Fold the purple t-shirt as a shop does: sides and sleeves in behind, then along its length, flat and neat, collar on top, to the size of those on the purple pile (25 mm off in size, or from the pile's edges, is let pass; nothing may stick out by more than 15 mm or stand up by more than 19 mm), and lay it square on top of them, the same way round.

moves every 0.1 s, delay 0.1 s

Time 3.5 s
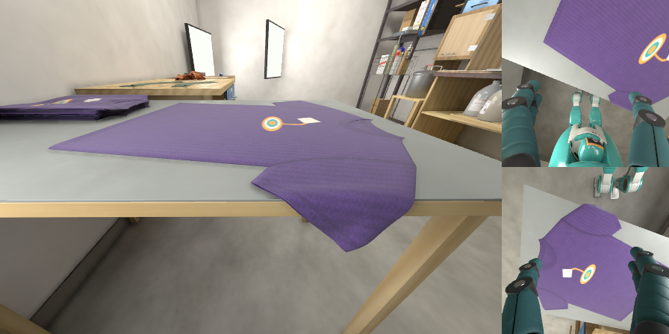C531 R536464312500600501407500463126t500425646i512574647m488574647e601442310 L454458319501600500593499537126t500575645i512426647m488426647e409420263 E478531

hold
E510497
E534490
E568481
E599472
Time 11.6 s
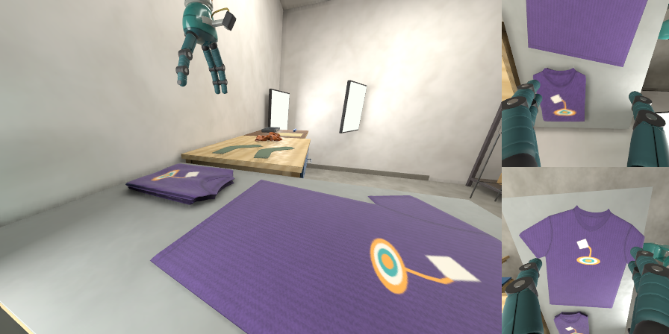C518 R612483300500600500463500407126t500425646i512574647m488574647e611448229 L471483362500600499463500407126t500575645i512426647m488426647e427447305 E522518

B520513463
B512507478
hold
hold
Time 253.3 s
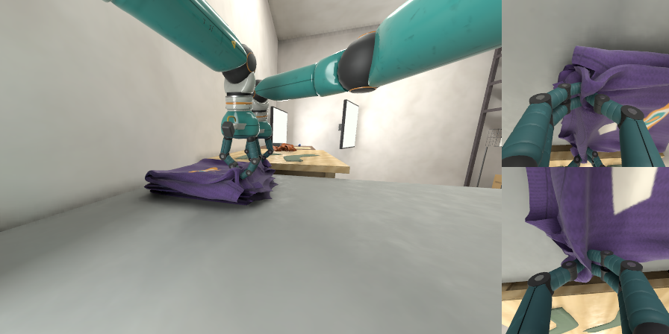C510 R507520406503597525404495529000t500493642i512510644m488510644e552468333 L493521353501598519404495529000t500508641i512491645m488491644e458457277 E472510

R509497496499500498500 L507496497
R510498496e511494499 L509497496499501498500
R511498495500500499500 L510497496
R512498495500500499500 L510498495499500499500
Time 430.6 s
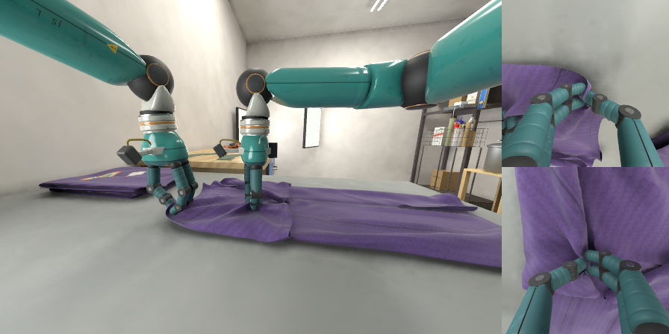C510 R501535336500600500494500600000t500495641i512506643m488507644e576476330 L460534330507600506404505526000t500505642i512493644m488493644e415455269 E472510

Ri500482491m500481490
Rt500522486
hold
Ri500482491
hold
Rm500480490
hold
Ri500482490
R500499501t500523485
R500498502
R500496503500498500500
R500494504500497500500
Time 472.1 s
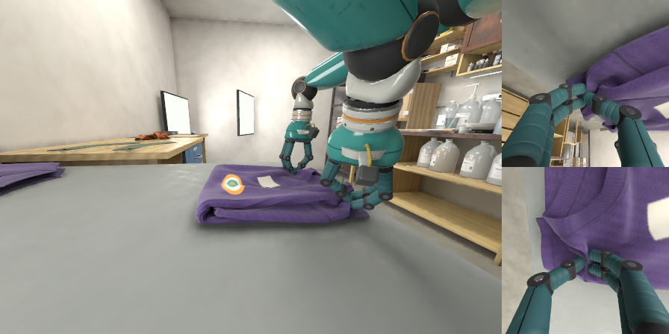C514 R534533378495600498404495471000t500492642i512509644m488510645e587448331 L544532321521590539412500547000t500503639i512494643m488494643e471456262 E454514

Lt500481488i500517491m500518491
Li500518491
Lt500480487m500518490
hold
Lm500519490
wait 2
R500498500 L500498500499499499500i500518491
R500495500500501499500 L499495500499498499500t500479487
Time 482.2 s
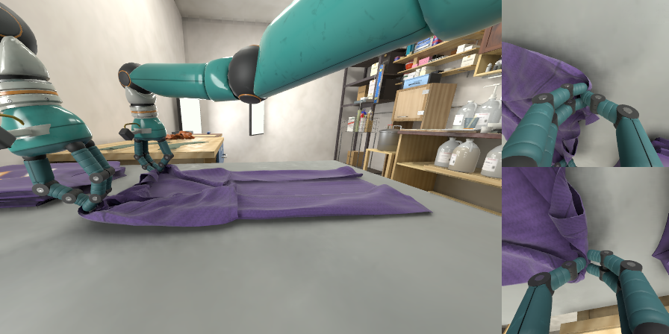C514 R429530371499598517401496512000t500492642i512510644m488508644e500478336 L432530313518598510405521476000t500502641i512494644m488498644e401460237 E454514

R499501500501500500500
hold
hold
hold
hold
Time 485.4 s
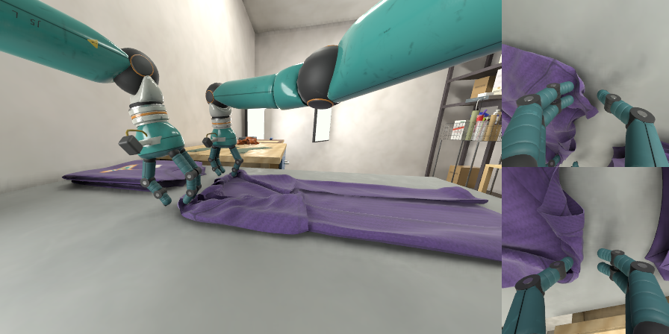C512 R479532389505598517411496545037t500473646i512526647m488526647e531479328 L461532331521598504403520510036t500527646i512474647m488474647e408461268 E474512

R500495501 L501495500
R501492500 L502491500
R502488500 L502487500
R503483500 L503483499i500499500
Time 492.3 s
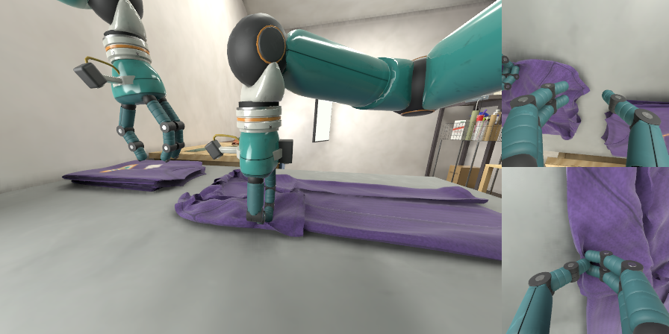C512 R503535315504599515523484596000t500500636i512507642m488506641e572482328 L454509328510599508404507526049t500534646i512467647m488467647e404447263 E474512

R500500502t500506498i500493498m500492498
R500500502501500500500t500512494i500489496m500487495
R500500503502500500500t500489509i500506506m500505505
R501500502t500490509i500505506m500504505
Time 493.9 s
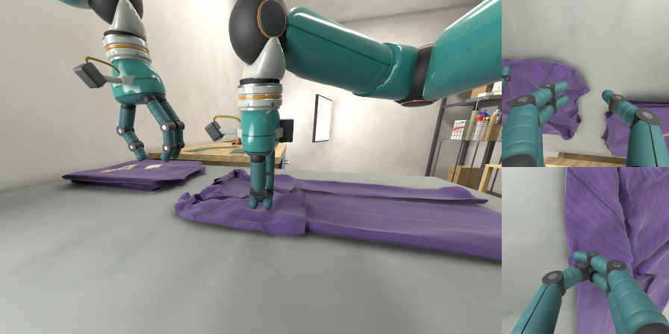C512 R504528317503599516515483597000t500510639i512491641m488493641e573478329 L454509328510599508404507526049t500534646i512467647m488467647e404447263 E474512

R500493508498495501500
R500495507499496500500i500511505
R499497504499498500500i500509504e500494499
Ri500509504m500508504
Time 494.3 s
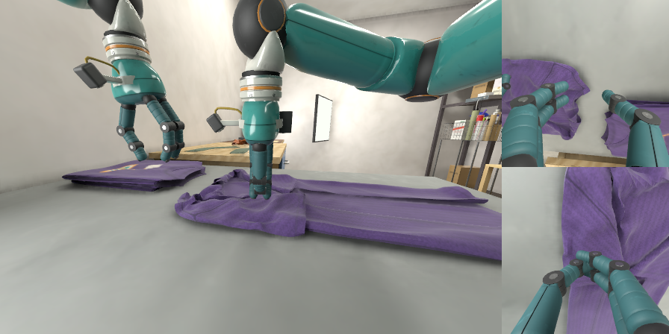C512 R503525320501599514509485599000t500508638i512495643m488496644e575476328 L454509328510599508404507526049t500534646i512467647m488467647e404447263 E474512

Rt500486507i500509504
R501501500m500509504
Rt500486506i500510504
hold
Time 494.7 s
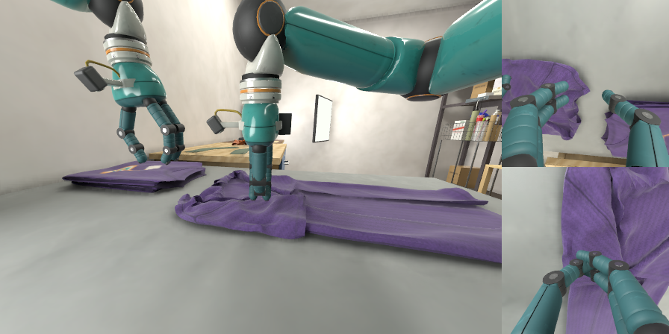C512 R503526320501599514509486599000t500508638i512495644m488497644e575475328 L454510328510599508404507526049t500534646i512467647m488467647e405447263 E474512

Rt500485506
Rm500509504
Rm500510504
Rt500485506i500511505
hold
Rm500511504
Rt500485506i500512505
Rm500512505
Rm500512505
Rt500485506
hold
Rt500485505
hold
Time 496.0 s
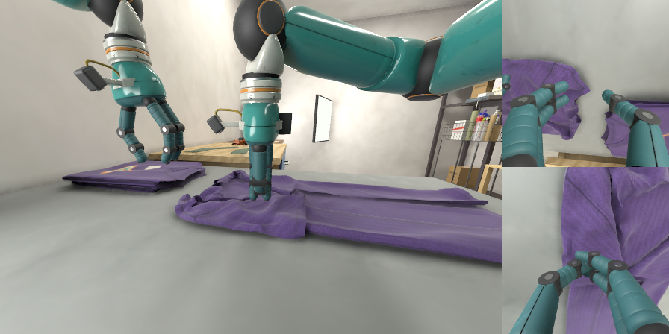C512 R503526320501599514509486599000t500505637i512493643m488494643e575475328 L454510328510599508404507526049t500534646i512467647m488467647e405447263 E474512

Rt500485505
Ri500514506
hold
Rt500485505
hold
Rt500486505i500514506m500514506
Rt500487504i500514506m500514506
hold
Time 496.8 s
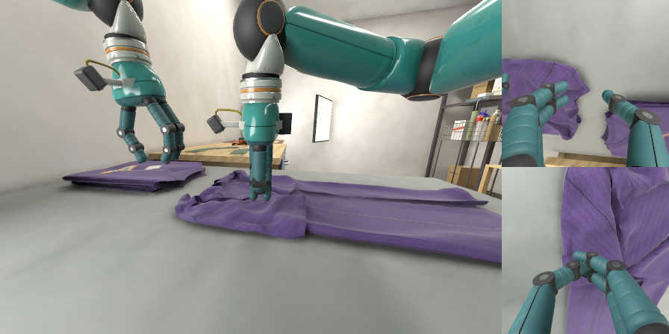C512 R503526320501599514509486599000t500503636i512491642m488492642e575475328 L454510328510599508404507526049t500534646i512467647m488467647e405447263 E474512

Rt500487505i500515507m500515507
Rt500489504i500513506m500513506
hold
Ri500513506
hold
Ri500514506
hold
Rt500489505m500513506
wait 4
Rt500489504
Rm500513505
Rt500489505
Rt500487506i500516506m500516506
Rm500516507
hold
hold
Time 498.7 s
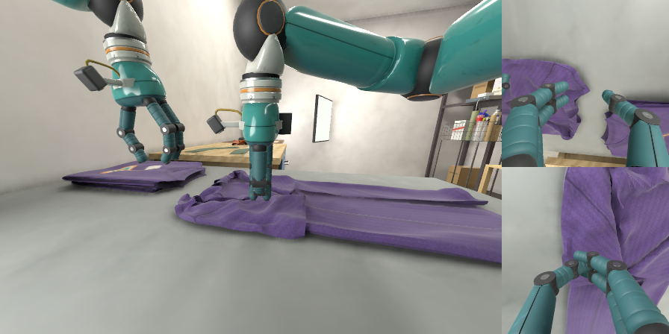C512 R503526320501599514509486599000t500503636i512492642m488493642e575475328 L454510328510599508404507526049t500534646i512467647m488467647e405447263 E474512

Ri500516507
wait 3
Rt500487505i500515506m500515506
hold
Ri500514506m500514506
Rt500489504
hold
R499500500t500486505i500517507m500516507
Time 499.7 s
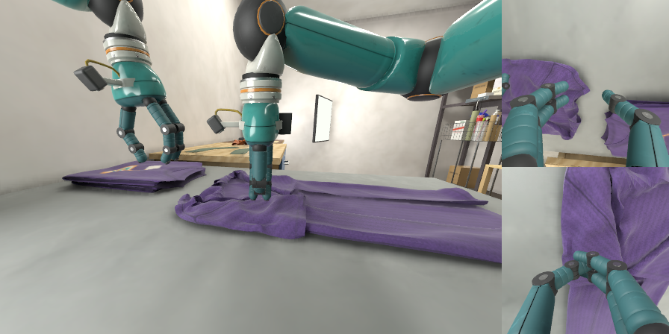C512 R503526320501599514509486599000t500502635i512492642m488492642e575475328 L454510328510599508404507526049t500534646i512467647m488467647e405447263 E474512

R498500500t500487505m500516507
R495500499500501500500t500479506i500525507m500525507
R493500499500502500500t500457509i500534507m500533507
R491500499500503500500t500428507i500531506m500531506
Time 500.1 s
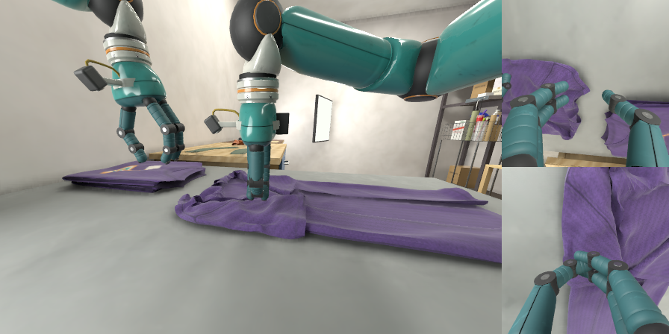C512 R502526320502599514511486598000t500499635i512494641m488493641e573476329 L454510328510599508404507526049t500534646i512467647m488467647e405447263 E474512

R490500498500504500500t500434506i500537508m500537508
R489501498500504500500t500462498i500522503m500523503
R490501499500504500500t500493498i500512501m500513501
R492501499500504500500t500504501i500505500m500505500
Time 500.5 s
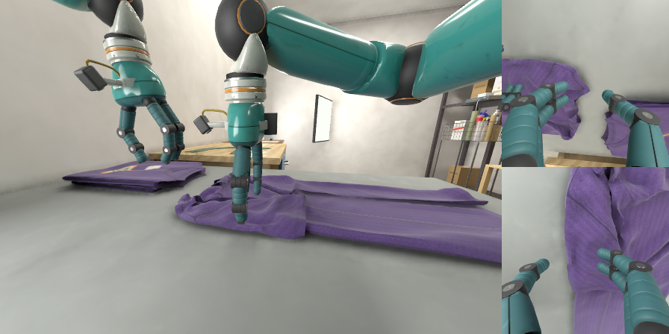C512 R497526319502599513516486598074t500437643i512528648m488529648e568477330 L454510328510599508404507526049t500534646i512467647m488467647e405447263 E474512

R494501499500504500500t500507501i500502499m500502499
R496501499500504500500t500511501m500500499
R498502500500503500500t500515501i500500499
R499506500500502500500t500517501
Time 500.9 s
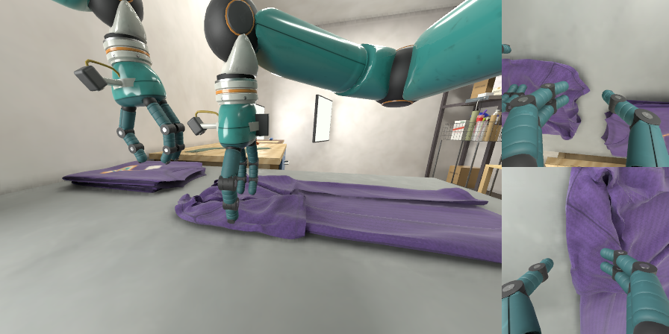C512 R495526319503599513521486597068t500446644i512530647m488530648e565478330 L454510328510599508404507526049t500534646i512467647m488467647e405447263 E474512

R500511500t500515501
R500513500t500513500m500499499
R500513500t500508500i500499499
R500512500t500506499i500493498m500493498
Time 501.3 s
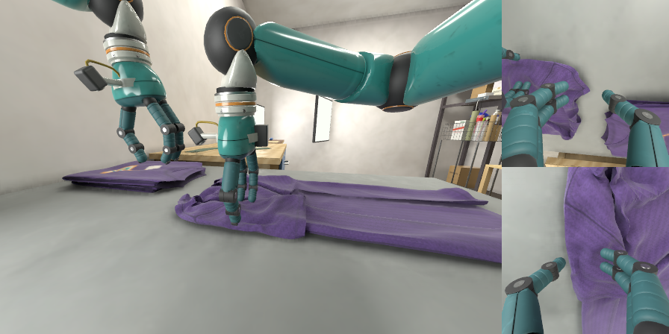C512 R495532319503599513523486596048t500465645i512530647m488529647e565481330 L454510328510599508404507526049t500534646i512467647m488467647e405447263 E474512

R500511500t500501501i500499500m500499500
R500509500t500501501i500499500m500499500
R500507500t500512498i500493498m500492498
R500504500t500502500i500502500m500502500
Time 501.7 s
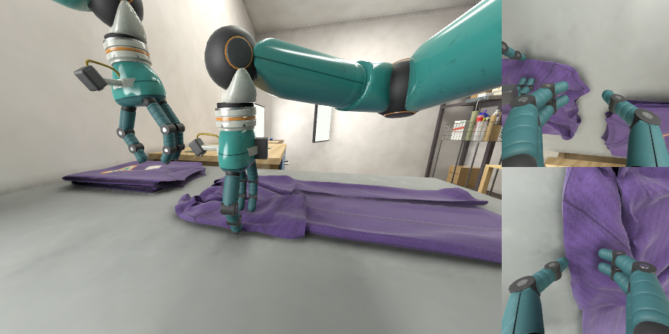C512 R495536319503599513523486596041t500468645i512526646m488526646e566483329 L454510328510599508404507526049t500534646i512467647m488467647e405447263 E474512

R500503500t500502500i500498500m500498500
R500502499501500500500t500505500i500494500m500495500
Rt500512497i500489498m500489498
R500501499501500500500t500518494i500485496m500485496
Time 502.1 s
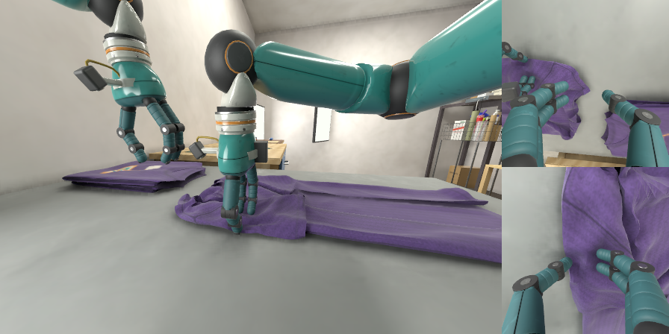C512 R495536319503599514523485596028t500476644i512521645m488520646e566483329 L454510328510599508404507526049t500534646i512467647m488467647e405447263 E474512

Rt500513496i500488497m500488497
R500500499501500499500t500505499i500494499m500494499
R500500499t500499502i500498501m500498501
R499500498501500500500t500496503i500502502m500502502
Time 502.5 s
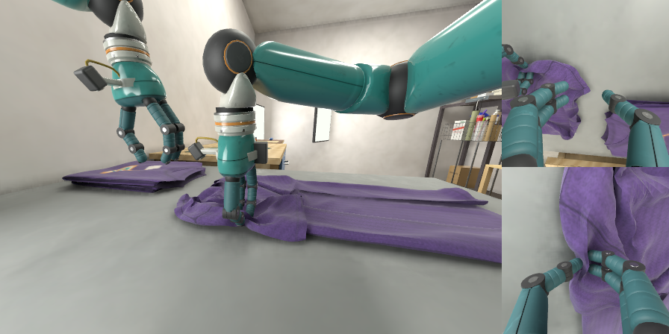C512 R495536319504599515523484596007t500487641i512511643m488511643e565483329 L454510328510599508404507526049t500534646i512467647m488467647e404447263 E474512

R500500498501500500500t500495503i500506502m500505502
R500500499501500500500t500494503i500508502m500508502
R499501499501500500500t500497502i500505502m500505502
R499501499501500500500m500504502
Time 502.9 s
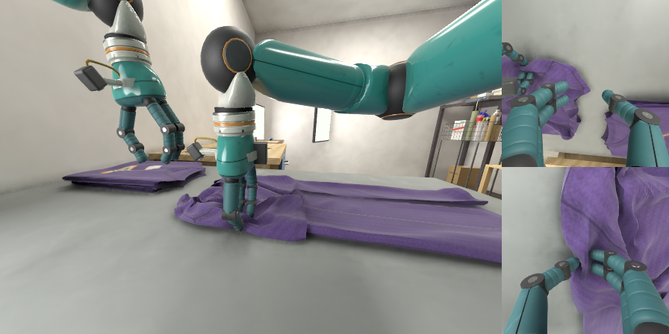C512 R495536318504599517523483596018t500481645i512516645m488516646e564484329 L454510328510599508404507526049t500534646i512467647m488467647e405447263 E474512

Rt500502500i500499500m500499500
R500501499501500500500t500510496i500492497m500491497
Rt500518492i500485494m500484494
R500501499501500499500t500525487i500479491m500478491
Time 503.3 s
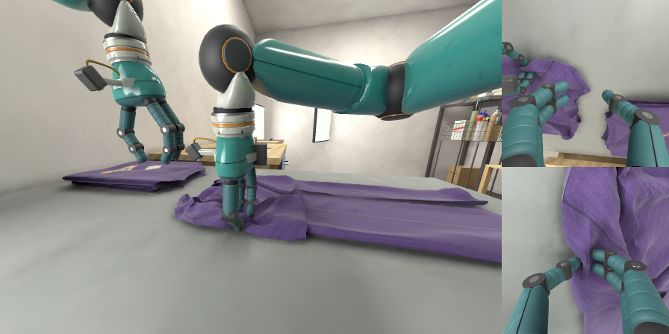C512 R495536318504598518523481596004t500490642i512511644m488511644e564484329 L454510328510599508404507526049t500534646i512467647m488467647e405447263 E474512

Rt500522488i500481492m500480491
R499500499501500500500t500521488i500482492m500481491
R499501498502500500500t500522487i500482492m500480491
Rm500480490
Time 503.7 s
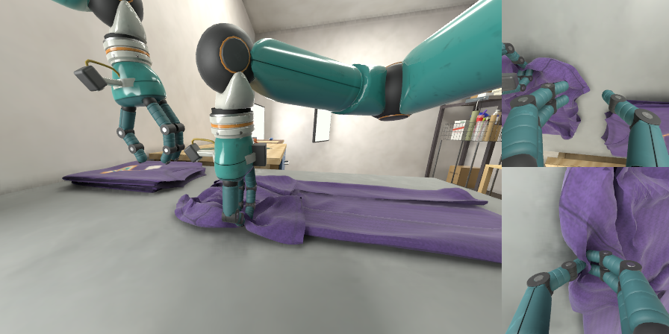C512 R495537317505598520523479595000t500493641i512507643m488509644e563484329 L454510328510599508404507526049t500534646i512467647m488467647e405447263 E474512

Ri500482491
Rt500523486i500481491m500479490
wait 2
Ri500481490
hold
Rm500478489
hold
R500500500
R500499500499499500500t500524485
R500496501
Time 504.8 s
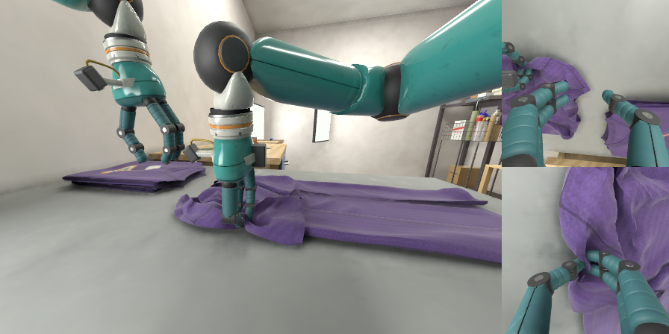C512 R495536317505598521522479595000t500493642i512507644m488508645e562484330 L454510328510599508404507526049t500534646i512467647m488467647e405447263 E474512

R500492502499498501500i500480490
R500488503498497501500
R500485504497496501500
R500484506497496500500
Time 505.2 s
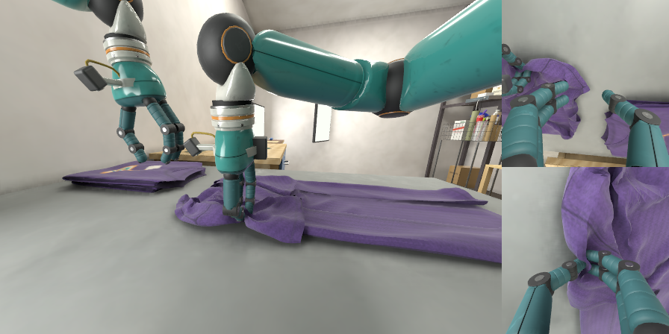C512 R495533318504598518519481596000t500493642i512507644m488508645e564481330 L454510328510599508404507526049t500534646i512467647m488467647e404447263 E474512

R500485507496495500500
R499486508496494500500
R500488509496493501500
R500489510496493501500
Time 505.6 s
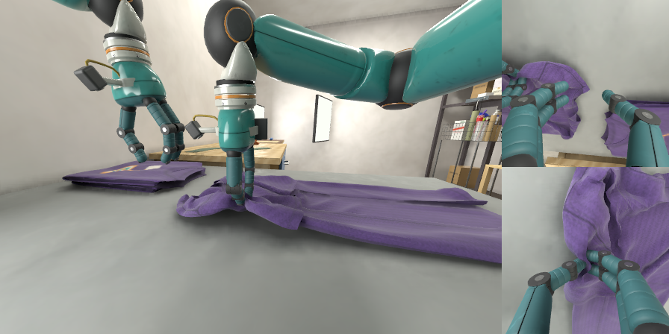C512 R495527321502599514512486598000t500493642i512507644m488508645e565478330 L454510328510599508404507526049t500534646i512467647m488467647e405447263 E474512

R500490512496493500500
R500490513496493500500
R500493513496494500500
R500495511497495500500
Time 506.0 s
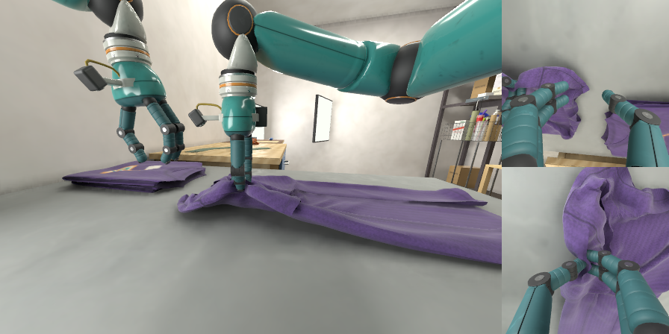C512 R495522325501600507502493600000t500493642i512506644m488508645e568476330 L454510328510599508404507526049t500534646i512467647m488467647e405447263 E474512

R500496508498496500500
R500497506499497500500
R500499503
hold
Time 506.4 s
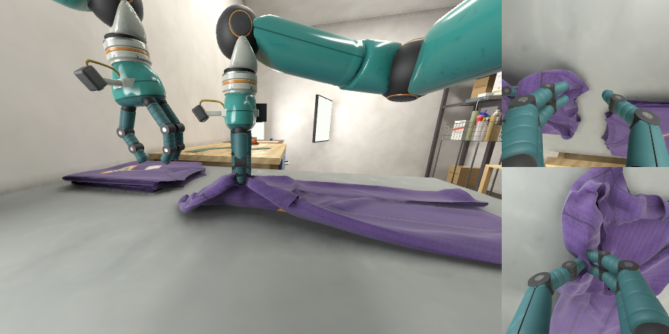C512 R495521329500600504495496600000t500493642i512506644m488507645e568475330 L454510328510599508404507526049t500534646i512467647m488467647e405447263 E474512

hold
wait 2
R500501498
R500501496500501500500
R500502493501503500500
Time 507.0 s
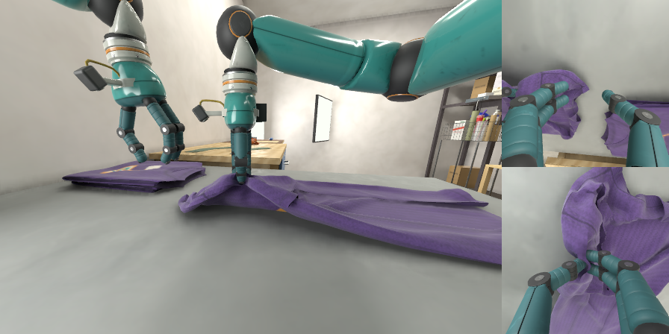C512 R495521329500600504495496600000t500493642i512506644m488507645e568475330 L454510328510599508404507526049t500534646i512467647m488467647e405447263 E474512

R500504491502505500500e499498501
R500506489503506500500
R499507488503506500500
R499508487503506500500
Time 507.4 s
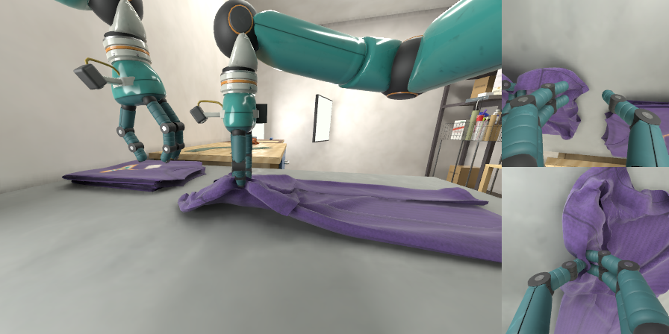C512 R495522325501600507502493600000t500493642i512506644m488507645e568474330 L454509328510599508404507526049t500534646i512467647m488467647e404447263 E474512

R500510488503507500500
R500511490503507500500
R500511490503507500500
R500512491502506500500
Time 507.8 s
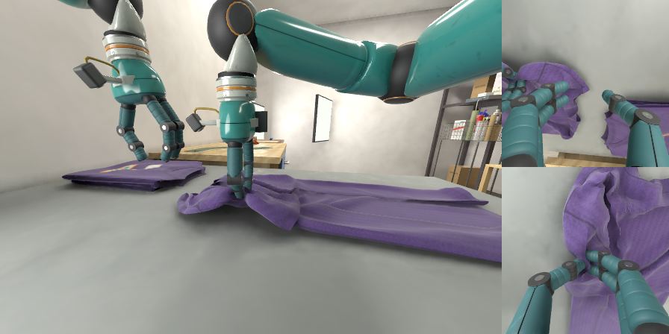C512 R495526321501599511511489599000t500493642i512506644m488508645e566477330 L454509328510599508404507526049t500534646i512467647m488467647e404447263 E474512

R500513493501505500500
R500514494500505499500
R500513495500504500500
R500509497500503500500
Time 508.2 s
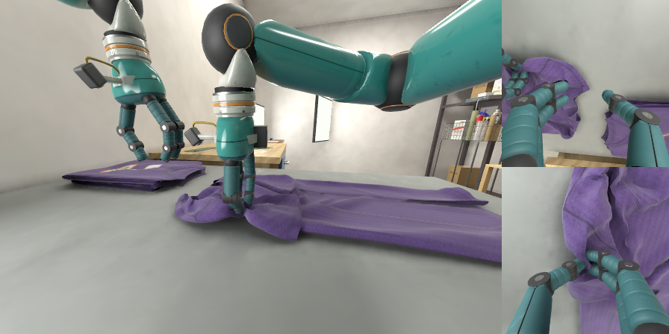C512 R495531317503599513520486597000t500493642i512506644m488507645e564480330 L454509328510599508404507526049t500534646i512467647m488467647e404447263 E474512

R500505498
R499503499499501500500t500517491i500487494m500485493
R499501498497500501500t500502499i500500499m500499499
R500500497497500501500t500490503i500510502m500509502
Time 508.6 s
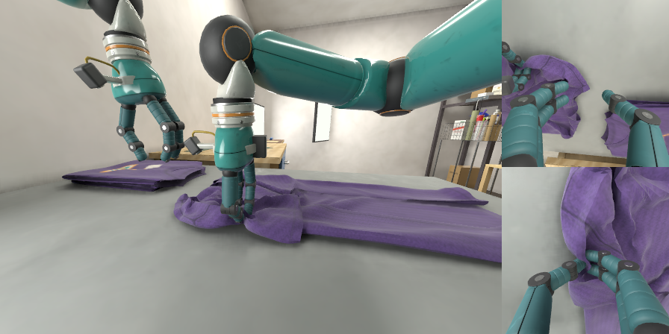C512 R494534316503599513522487597000t500493642i512506644m488508645e564482330 L454509328510599508404507526049t500534646i512467647m488467647e404447263 E474512

R500500497t500489504i500511502m500509502
R499499497t500485504i500514503m500513502
R499499498t500493502i500507501m500507501
R500499498t500494500i500506500m500506500
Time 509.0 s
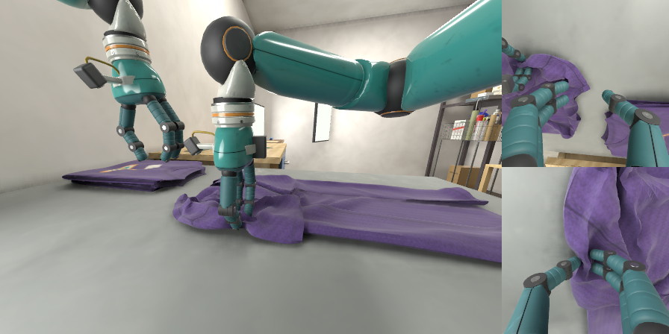C512 R494534315502599510523490597017t500482646i512517646m488516647e564482330 L454509328510599508404507526049t500534646i512467647m488467647e404447263 E474512

R500500497
R499500497t500496500i500504500m500504500
R499500498t500497500
R499500498t500496500i500504500m500504500
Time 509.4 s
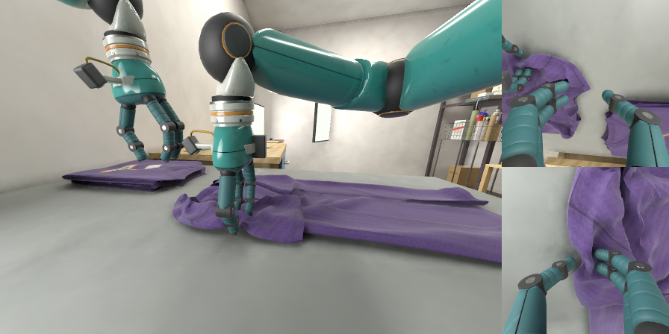C512 R494534314502599510523489597029t500476646i512522646m488522647e564482330 L454509328510599508404507526049t500534646i512467647m488467647e404447263 E474512

R500500497m500504500
R500499497t500495500i500505500m500505500
R499499497t500497500
R499496498t500496500i500505500m500504500
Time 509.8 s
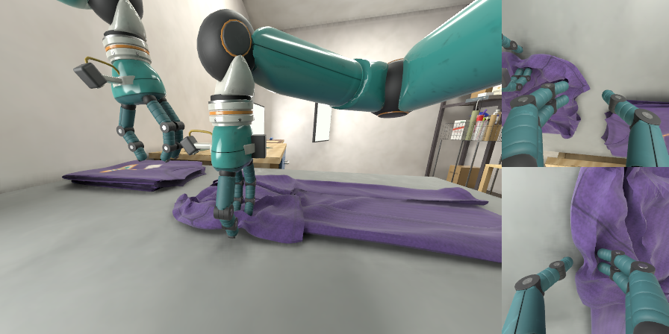C512 R494534313503599510523489597039t500471646i512527647m488527647e563483330 L454509328510599508404507526049t500534646i512467647m488467647e404447263 E474512

R500491500i500503500
R500483502
R500478502500499500500
R501480501499495500500
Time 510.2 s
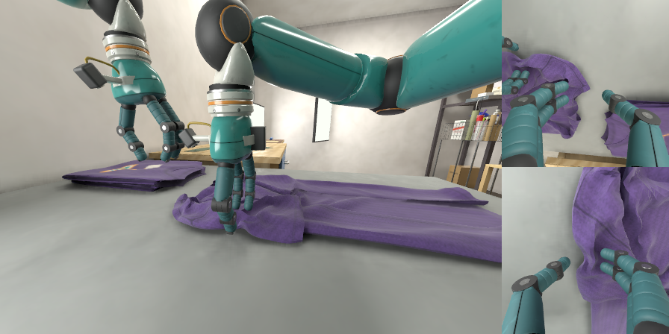C512 R494528313502599510522489597045t500468646i512531647m488530647e562479330 L454509328510599508404507526049t500534646i512467647m488467647e404447263 E474512

R503486500498489500500
R506490500498485499500
R508492499498483499500
R510493498497483500500
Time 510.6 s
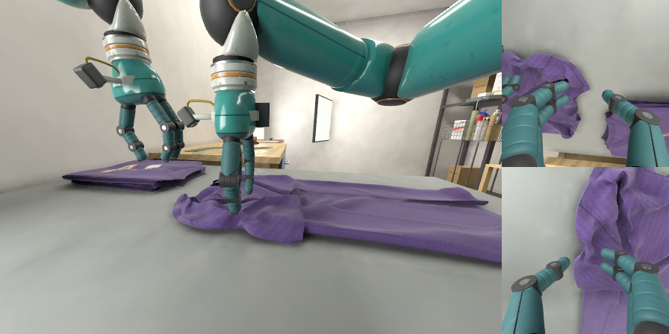C512 R495522313501600508505492599045t500468646i512531647m488531647e565476330 L454509328510599508404507526049t500534646i512467647m488467647e404447263 E474512

R513494498497482500500
R516495497497482500500
R518496496498482499500
R520497495498483499500e521492494
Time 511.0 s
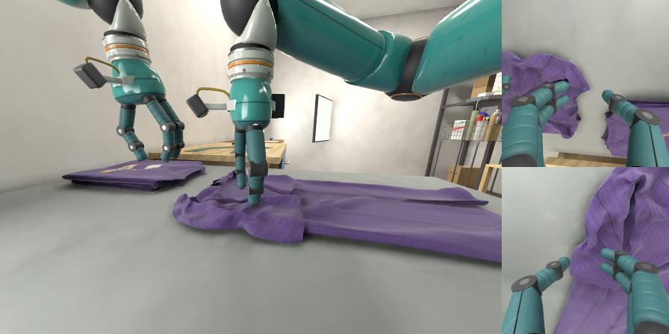C512 R501520312500600504479496598045t500468646i512531647m488531647e573474329 L454509328510599508404507526049t500534646i512467647m488467647e404447263 E474512

R522498494497483500500
R521498494497484500500
R519500495498487499500
R513499497499492500500
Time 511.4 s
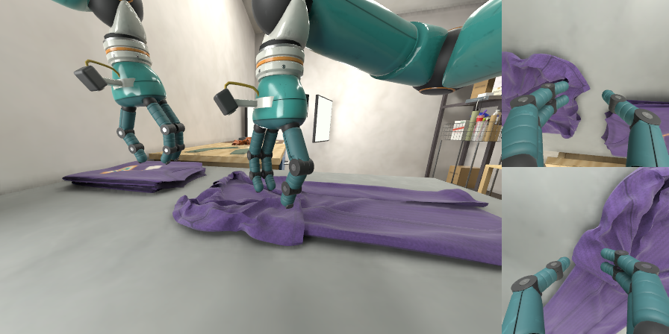C512 R510520309500600501456499590045t500468646i512531647m488531647e583472326 L454510328510599508404507526049t500534646i512467647m488467647e404447263 E474512

R508500497499495500500
hold
hold
hold
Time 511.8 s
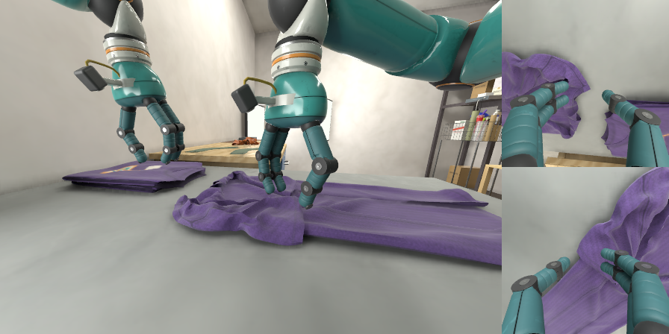C512 R513520308500600500450500587045t500468646i512531647m488531647e585472325 L454510328510599508404507526049t500534646i512467647m488467647e405447263 E474512

R500500500500499500500t500503499i500498499m500498499
R500500500500498500500t500507498i500496499m500495499
R499500500500496500500t500502500i500499500m500498500
R498500500501494499500t500499501m500500501
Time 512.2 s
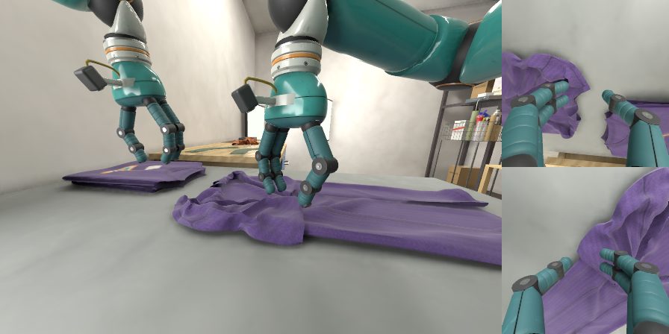C512 R513520308500600500447500585038t500473645i512528646m488528646e585472325 L454510328510599508404507526049t500534646i512467647m488467647e404447263 E474512

R497501499501492499500t500497501
R497501499501490500500m500501500
R497502499501488500500
R497502499501486500500
